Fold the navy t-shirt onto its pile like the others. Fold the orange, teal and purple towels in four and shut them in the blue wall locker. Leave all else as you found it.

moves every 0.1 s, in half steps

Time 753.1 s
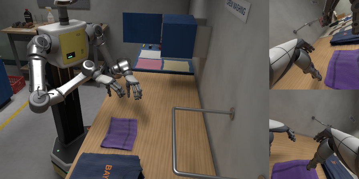C530 R472671516542590487569460440098t509494634i525609635m507608635r489609632e369661482 L496689537505591459449537577099t509507634i525391635m507392635r489391632e463698651

B499481450
B500485462
B500491475
B500496488
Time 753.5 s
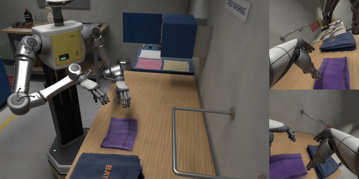C530 R454670500540590482561459432098t509494634i525609635m507608635r489609632e349661478 L480689518500591459458537583099t509507634i525391635m507392635r489391632e461698635

hold
hold
L499498504
hold
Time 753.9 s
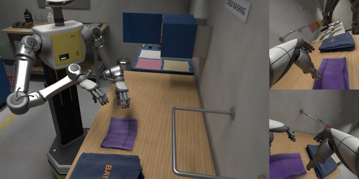C530 R454670500539590482561459432098t509494634i525609635m507608635r489609632e348661478 L481689518499591459459537583099t509507634i525391635m507392635r489391632e461698634

hold
hold
hold
R501504504500502500500 L501498502500502500500
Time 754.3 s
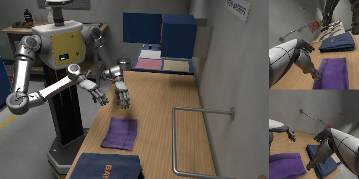C530 R453670499539590482561459432098t509494634i525609635m507608635r489609632e348661478 L480689517499591459459537583099t509507634i525391635m507392635r489391632e461698634

R500510506502506500500 L504498501502504500500
R501522511505512503500 L507500498506508501500
R505532514507516504500 L511504497508514502500
R509542515509520504500 L516508496508516502500
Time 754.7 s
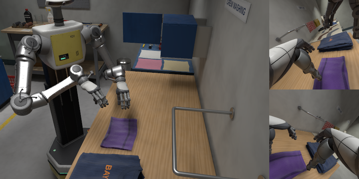C530 R454675501537591482556463426098t509494634i525609635m507608635r489609632e351665482 L482690517496593462464534587099t509507634i525391635m507392635r489391632e467696634

R510548517511522505500e533534531 L516512494509518504500
R508554516511524505500e533534533 L516516494509520504500
R509554515511524505500e532534537 L516518492510520502500
R511554515511524507500e531534541 L515522489510518502500
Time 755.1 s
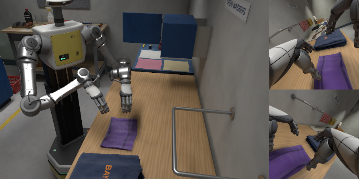C530 R456687504530594484543472415098t509494634i525609635m507608635r489609632e358673489 L485694515489595470476527593099t509507634i525391635m507392635r489391632e476690633

R511554515511524507500e529532540 L515526491510518502500
R509556515511524505500e525532539 L515528491510520502500
R509556513511524505500e525530539 L517530490510520502500
R512556511512524503500e525528541 L517536488512518503500
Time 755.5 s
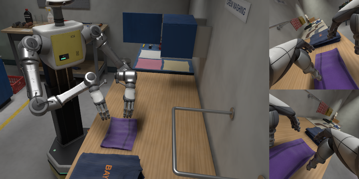C530 R458699507524596488528481406098t509494634i525609635m507608635r489609632e364680498 L489700513484596479489519598099t509507634i525391635m507392635r489391632e484684631

R514558512512524503500e522526543 L517542488512518501500
R516560512510524502500e524524545 L517550488510518500500
R516560512510524500500e524522543 L518560486510518500500
R514564512512524501500 L514566485511518499500
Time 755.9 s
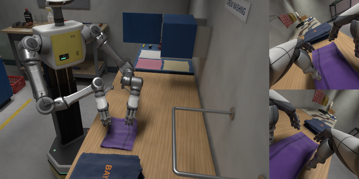C530 R462713510520598492511489401098t509494634i525609635m507608635r489609632e369685508 L493712511480598491503510599099t509507634i525391635m507392635r489391632e488679625

R511562507510522500500 L510566484511516499500
R505558503508518500500 L505562487509514498500
R500552502506514500500 L500554492506510500500
R498536501504508499500 L495536495504506499500
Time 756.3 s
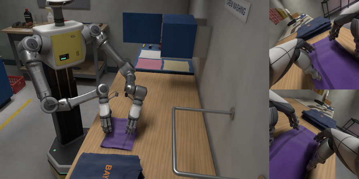C530 R464726511519598496497496400098t509494634i525609635m507608635r489609632e371690516 L495726508480598499514503599099t509507634i525391635m507392635r489391632e488677618

R498522501502504499500e500500502 L497522497502504499500
hold
L498502500
R498498501
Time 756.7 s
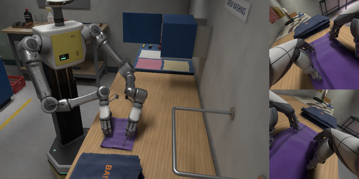C530 R464729511519598497495498400098t509494634i525609635m507608635r489609632e370690516 L494729508480598501516502599099t509507634i525391635m507392635r489391632e487676616

hold
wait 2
R496498499 L496496499
hold
hold
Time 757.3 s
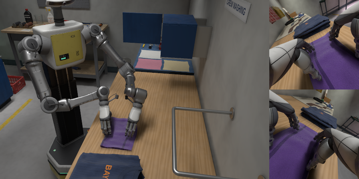C530 R463729511519598497495498400098t509494634i525609635m507608635r489609632e370690516 L494729507481598501516502599099t509507634i525391635m507392635r489391632e487676616

hold
R500506500 L500506502
R502514500 L500514500
R500518500 L500518500
R498518500 L500516500
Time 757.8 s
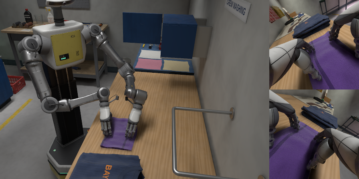C530 R464732510519598497495498400098t509494634i525609635m507608635r489609632e370690517 L494732507481598501516502599099t509507634i525391635m507392635r489391632e486677615

R498518501 L500518502
R498516501 L498516501
Rt500500499 L498510501
R498506500
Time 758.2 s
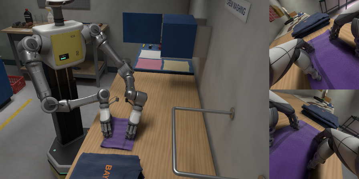C530 R464734511519598497495498400098t509494634i525609635m507609635r489609632e370691517 L495734507481598501516502599099t509507634i525391635m507392635r489391632e486677614

Rt500499499 Lt500499499
Lm499499500
hold
Rt501504500i500498500m500498500 Lt501497500i500502500m500502500
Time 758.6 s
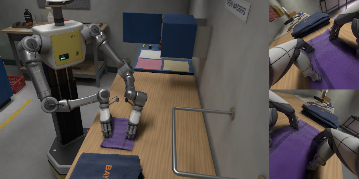C530 R464735511519598497495498400099t509493633i525609635m507608635r489609632e370691517 L495735507481598501516502599100t509508633i525391635m507391635r489391632e486677614

Rt501508501i500494500m500495500r500496500 Lt501493501i500506500m500505500r500504500
L498502501t501491501m500506500
R498502500t501508501i500495500m500494500 Lt501492501i500505500r500504500
Rt501508501i500495500m499494501r500496500 Lt501492501i500505500m500506501r500504500
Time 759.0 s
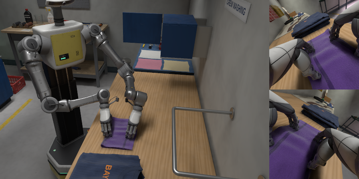C530 R464735511519598497495498400089t510498633i525602635m507605635r489606632e370691517 L495735507481598501516502599089t510502633i525398635m507395635r489395632e486677614

Ri500495500m499494501r500496500 Lt501493501i500505500m500506501r500504500
Rt501507500i500495500m500494500r500496500 Li500505500r500504500
Ri500494500m500495500r500496500 Lt501494500i500505500m500505500r500504500
Rt501506500i500494500m500495500r500496500 Li500505500m499505500r500505500
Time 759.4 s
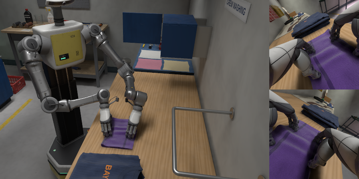C530 R464735510519598497495498400079t511503633i525595635m507601635r489601631e370691517 L495734507481598501516502599080t511499634i525405635m507400635r489400631e486677614

Rt501507500i500494500m500495500r500496500 Lt501494500i500505500m499505500
Rt501507500i500494500m500495500r500495500 Lt501493500i500505500m500505500r500505500
Rt501507500i500495500m499495500 Lt501493501i500505500m500505500r500505500
Rt501507501i500495500m499495501r500495500 Lt501493501i500505500m500505500r500505500
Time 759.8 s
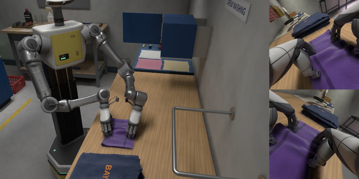C530 R464735510519598497495498400069t512507633i525588635m507596635r489596631e370691517 L495734507481598501516502599071t511495634i525411635m507404635r489405631e486677615

Rt501507501i500495500m499495501r500495500 Lt501493500i500505500m500505500r500505500
Ri500495500m500495500r500495500 Lt501495500i500505500m500505500r500505500
Rt501505500i500495500m500495500r500495500 Lt501495500i500505500m500505500r500505500
Ri500495500m500495500r500495500 Lt501495500i500505500m500505500r500505500
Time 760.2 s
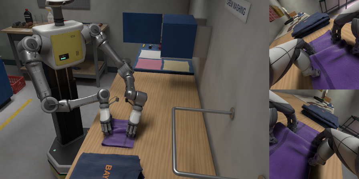C530 R464734511519598497495498400060t512511634i525582635m507592635r489590631e370691517 L495734507481598501516502599062t512491634i525417635m507409635r489411631e486677615

Rt501505500i500495500m500495500r500495500 Li500505500m499505500r500505500
Rt501505500i500495500m500495500r500495500 Lt501494500i500505500m499505500r500505500
Rt501505500i500495500m500495500r500495500 Lt501494500i500505500m500505500r500505500
Rt501505500i500495500m500495500r500495500 Lt501494500i500505500m500504500r500505500
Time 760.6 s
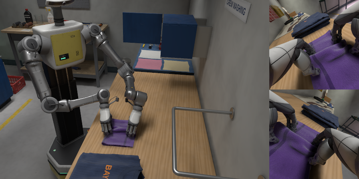C530 R464734510519598497495498400052t513514634i525577635m507587635r489585632e370691517 L495734507481598501516502599052t512487634i525423635m507415635r489416631e486677615

Rt501505500i500495500m500495500r500495500 Lt501494500i500505500m500504500r500505500
Rt501505500i500495500m499496500r499495500 Li500505500m500504501r500505500
Rt501505500i500495500m499496500r499495500 Lt501495501i500505500m500504501r499505500
Rt501505501i500495500m500496501r500494500 Lt501495501i500505500m500504501r499505500
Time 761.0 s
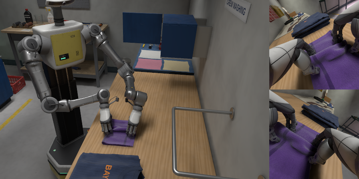C530 R464734510519598497495498400044t513516634i525571636m507582635r488580632e370691517 L495734507481598501516502599043t513484634i525429636m507419635r489421632e486677615

Rt501505501i500494500m500496501r500494500 Lt501494500i500505500m499505500r500506500
Rt501506500i500494499m500496500r500494500 Lt501494500i500505500m499505500r500506500
Rt501507500i500493500m500495500r500494500 Lt501493500i500506500m500505500r500506500
Rt501507500i500494500m500495500r500494500 Lt501494500i500506500m500505500r500506500
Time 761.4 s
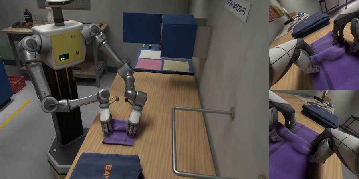C530 R464734510519598497495498400036t513519635i525566636m507577635r489573632e370691517 L495734507481598501516502599032t514479634i525436636m507425635r489428632e486677615

Rt501507500i500494500m500495501r500494499 Lt501494500i500506500m500505500r500506500
Rt501503499i499492499m499495500r500493499 Lt501493500i500506500m500505500r500506499
Ri499492499m499495500r500494499 Lt501493500i500507500m500504501r500506499
Ri500492499m499494499r500495500 Lt501493499i500507499m500504500r500506500
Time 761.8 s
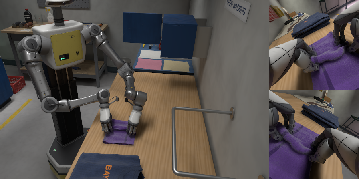C530 R464734510519598497495497400028t514521634i525559636m507572635r489567631e370691517 L495734507481598501516502599022t514474635i525442637m507431635r489434631e486677615

Ri500493499m500495500r500495500 Lt501492499i500508498m500505500r500505500
Ri500493499m500495500r500495500 Lt501492500m500505500r500505500
Rm500496500r500495500 Lt500498500m500505501r500506499
Rm500495500r500494500 Li499501500m500505500r500506500
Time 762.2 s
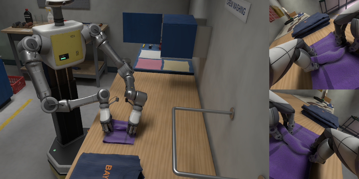C530 R464734510519598496495497400023t514520634i526553635m507567635r489562632e370691517 L494734507481598501516502599016t515473635i526446636m507436636r489440632e486677614

Rm500495500r500494500 Lm500506500r500506500
Rm500495500r500493499 Lm499506499r500506500
Rm500495500r500493499 Lm499506499r500506499
Rm500494500r500493499 Lm500506499r500505499
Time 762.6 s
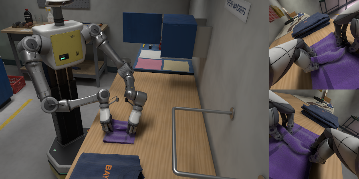C530 R464734510519598496495497400022t513519634i525552635m507563636r488556632e370691517 L494734507481598501516503599015t515474635i526445636m506440636r489446632e486677614

Rm499494500 Lt501494499i499503499m500501499
Rm499494500 Lt502481496i497509497m500504498
Rt502519498i498493497m499496498 Lt504469490i496516493m499507496
Rt503532493i496487494m500493496 Lt505461485i494520490m499511495
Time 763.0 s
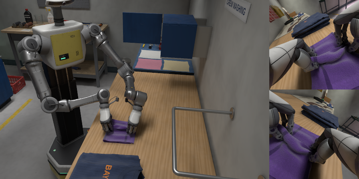C530 R464734510519598496495497400017t514521634i525549634m506559636r488553632e370691517 L494734507481598501516502599008t515469634i529448635m507441635r489447632e486677614

Rt505542487i494482491m499490494 Lt504463485
Rt505540486i494485492m499490495r501493497 Lt504464486i491517492
Rt505539487 Lt504464486i492519491m499510496
Rt504538487m500492497 Lt504464485
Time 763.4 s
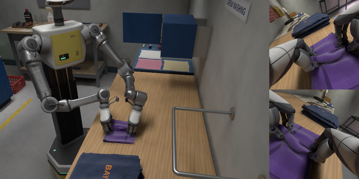C530 R464734511519598497495498400010t515526634i525550634m506555633r489553632e370691517 L494734507481598501516503599007t516468634i526447635m506443635r489447632e486677615

Rt504537487r500494497 Lt504463485i493520490m500511495
Rt504538486m500491496 Lt505463485
Rt504538486m500491496 Lt505463485
Rt504538486 Lt504463485
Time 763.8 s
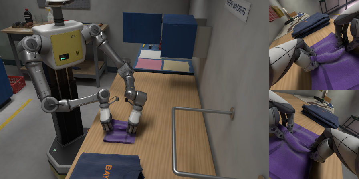C530 R464734511519598497495498400009t515527634i525551635m507554634r489552632e370691517 L494734507481598501516502599006t516467634i526446636m508444635r489447632e486677615

Rt504538486m499491496 Lt504463485
Rt505538486 Lt504463485
Rt505538486m499491496 Lt504463485m498511495
Rt505538486 Lt504463485
Rt505539486 Lt504463485
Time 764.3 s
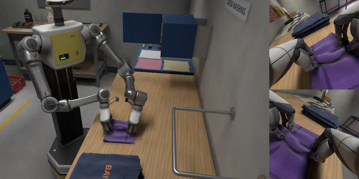C530 R464734511519598497495498400009t515527634i525551635m507553634r489552631e370691517 L494734507481598501516502599006t516467634i527446636m507444635r489447632e486677615

Rt505539486 Lt505463485
Rt505539486m499491496 Lt505463485
Rt505539486i494482491 Lt505463485
Rt505539486 Lt505463485
Rt505539486 Lt505463485
Rt505539486m498490496 Lt505463485
Rt505539485m498490495 Lt505463485
Rt505539485 Lt505463485
Rt505539485 Lt505463485
R498506500t505539485 Lt505463485
Rt505539485 Lt505463485
Rt505539485 Lt505463485
Rt505539485 Lt505463485
Rt505539485 Lt505463485
Rt505539485 Lt505463485
Rt505539485 Lt505463485
Rt505539485 Lt505463485
Rt505539485 Lt505463485
Rt505539485 Lt505463485
Rt505539485 Lt505463485
Rt505539485 Lt505463485
Rt505539485 Lt505463485
Rt505539485 Lt505463485
Rt505539485 Lt505463485
Rt505539485 Lt505463485
Rt505539485 Lt505463485
Rt505539485 Lt505463485
Rt505539485 Lt505463485
Rt505539485 Lt505463485
Rt505539485 Lt505463485
R499500498t505539485 L500500500t505463485
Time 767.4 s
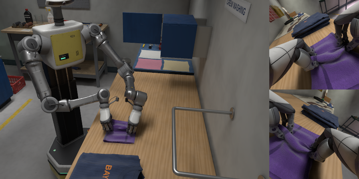C530 R464734511519598497495498400008t515527634i525551635m508553635r489552631e370691518 L494734507481598501516502599006t516466635i527446636m507444635r489447632e486677614

R499494498t505539485 L500494500498500500500t505463485
R499482498498498501500t505539485 L500482500496498501500t505463484
R497468497494496500500t505539486 L500468502494498500500t505463484
R497458497494496500500t505539486e505488481 L497458503492498500500t505463484
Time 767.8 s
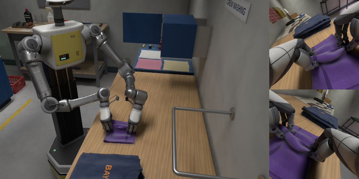C530 R464731510519598495496496400008t515528634i525552635m508553635r489551631e370690517 L495731507480598498515505599006t516466635i527445636m507443636r489447632e486678616

R497452497494496499500t505539486e507486479 L497454503491498502500t504464484m498512494
R497452497494496500500t505539485m498489494e506486483 L498452501491498502500t504464484
R497454497494494500500t505539485e508486485 L500452500491498502500t504464484
R499456498494494500500t505539485e508488485 L500456502491498502500t504464484
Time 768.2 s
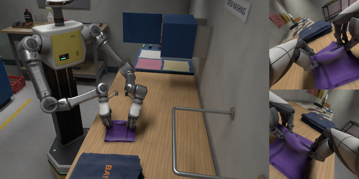C530 R464721509519598491500491400007t515529635i525552635m509553635r489551631e371688513 L495721507479598491513511598005t516466634i527445636m505444636r489448632e488677620

R497458497492494500500t505539485e508488485 L497458503492496500500t504464484
R496458499492490500500t505539485e501486480 L497458505490490500500t504464484
R496458499492484498500t505539485 L498458510488486499500t504464484
R496458501492480498500t505539485 L496458516488482499500t504464484
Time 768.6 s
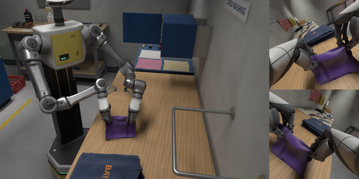C530 R464712508520597487507486401007t515529635i525552635m509553635r489551631e371685509 L495712508481597483507519598005t516466634i527445636m505443636r489448632e488679625

R496460501492478498500t505539485 L495460521487482501500t504464484
R498460500492478498500t505539485 L494462523487482501500t504464484
R498462500492478498500t505539485 L494462525490480500500t504464484
R496464499492478498500t505538485m496488494e488476464 L493464527490480500500t504464484
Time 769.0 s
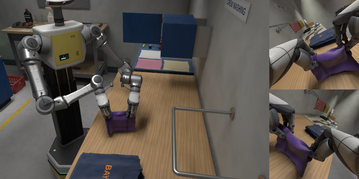C530 R464704508524596485522480405007t515529635i525552635m509554636r489550631e369682503 L494704512484595472493527596005t516465634i527445636m505443636r489448632e484684633

R494464499492478498500t505538485 L493466529488480499500t504464484
R496466499494478499500t505538485 L491470527488480499500t504464484
R496470499494478499500t505538485 L492472525488480497500t504464485
R496474499494478499500t505538485 L492474523490482498500t504464485
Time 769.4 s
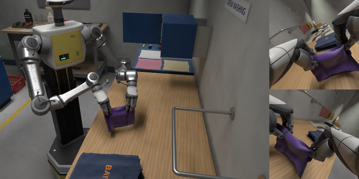C530 R464697508527595484537474411006t515529635i525552635m502553636r489548629e366677496 L493697517489592462479536591005t516465634i527445636m505443636r489448632e476691640

R497474497495478497500t505538485 L491474518493480496500t504464485
R499474496495478495500t505538485 L491476518493480496500t504464485
R497476495495478495500t505538485e477474467 L489476518491480496500t504464485
R499478496495478497500t505538485 L489478518491480494500t504464485
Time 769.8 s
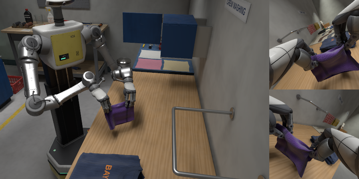C530 R464691507533593485550469419006t515530635i525552635m502553636r489547629e361673490 L492691521498589455467542585005t516465634i527445636m505443636r489448632e467696641

R501478496495478497500t505538485 L489478518493478494500t504464485
R501480496497476497500t505538485 L489480518493478496500t504464485
R501480496497476497500t505538485 L489482518491480496500t504464485
R501482494495478495500t505538485 L490484516491480496500t504464485
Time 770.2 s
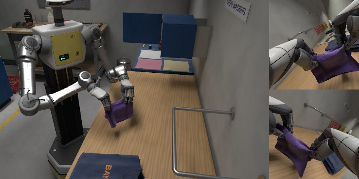C530 R465687506537592488562466429006t515530635i525552635m502553636r489547629e357668485 L490687524508586450456548576005t516465634i527445636m505443636r489448632e455702641

R503484495495478495500t505538485 L488484516493480496500t504464485e456514495
R501486494497480497500t505537485 L488488514493482494500t504464485e469508500
R501490494497482497500t505537485 L491490512493484494500t504464485e477506502
R503494497497488497500t505537485 L494494509497488497500t504464485e489502503
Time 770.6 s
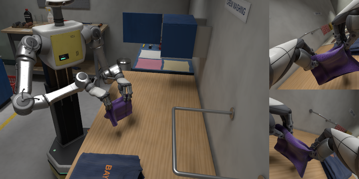C530 R466684505541591490571462440006t515530635i525552635m502553636r489547629e352663481 L488685527518583447448553567005t516465634i527445636m505443636r489448632e447704641

R500496498499492498500t505537485 L494494507498494500500t504464485e499500504
Rt505537485 L499496504498496500500t504464485e503498503
Rt505537485 Lt504464485e504500501
Rt505537485 L500498502t504464485
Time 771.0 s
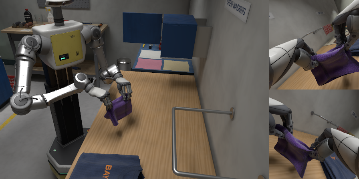C530 R466684505542590491572461443006t515531635i525552635m502553636r489547629e351662480 L488684527520582447446554564005t516465634i527445636m505443636r489448632e446704642

Rt505537485 Lt504464484
Rt505537485 Lt504464484
Rt505537485 Lt504464484
Rt505537485 Lt504464485
Rt505537485 Lt504464485
Rt505537485 Lt504464484
Rt505537485 Lt504464484
Rt505537485 Lt504464484 B500501503
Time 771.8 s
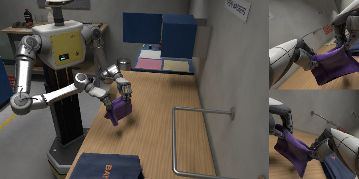C530 R466684505542590491572461443006t515531635i525552635m502553636r489547629e351662480 L488684527520582447446554564005t516465634i527445636m505443636r489448632e446704642

Rt505537485 Lt504464485 B500505512
Rt505537485 Lt504464485 B500510525
Rt505537485 Lt504464484 B500515538
Rt505537485 Lt504464484 B499519549
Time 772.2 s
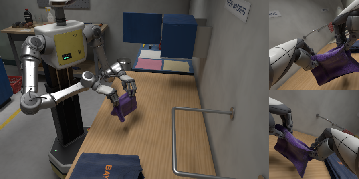C530 R478684517543590495577461449006t515531635i525552635m502553636r489547629e363662482 L498684541524582449441554559005t516465634i527445636m505443636r489448632e447704650

R503498505t505537485 Lt504464484 B499523559
Rt504537485 Lt504464485 B498526567
Rt504537485 Lt504464485 B498528572
Rt504537485 Lt504464485 B498529575
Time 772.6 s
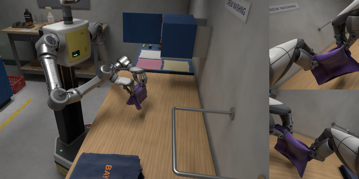C530 R504684551543590504585461466005t515531635i525552635m502553636r489547629e395662492 L518684578534582455430554546005t516465634i527445636m505443636r489448632e446704673

Rt504537485 Lt504464484 B498529576
Rt504537485 Lt504464484 B498528575
Rt504537485 Lt504464484 B498527571
Rt504537485 Lt504464485 B499525564
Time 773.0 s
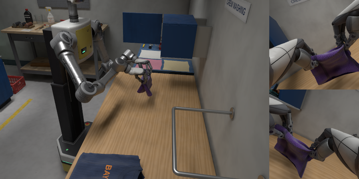C530 R522684592541590513591461485005t515531634i525552635m502553636r489547629e430662511 L530684622543582463422554530005t516465634i527445636m505443636r489448632e439704699

Rt504537485 Lt504464485 B499521555
Rt504537485 Lt504464484 B499517545
Rt504537485 L497498497t504464484 B500513533
Rt504537485 Lt504464484 B500508520
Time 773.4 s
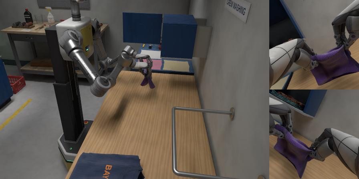C530 R529684617539590517592461496005t515531634i525552635m502553636r489547629e449662527 L533684647547582468419555520005t516465634i527445636m505443636r489448632e432704714

Rt504537485 Lt504464484
Rt504537485 Lt504464484
Rt504537485 Lt504464484
Rt504537485 L498498500500500500500t504464484
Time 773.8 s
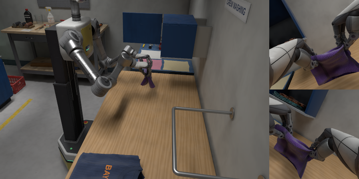C530 R529684617539590518592461497005t515531634i525552635m502553636r489547629e451662528 L533684647547582469419554520005t516465634i527445636m505443636r489448632e431704715

Rt504537485 Lt504464484
Rt504537485 Lt504464484
Rt504537485 Lt504464484
Rt504537485 Lt504464484
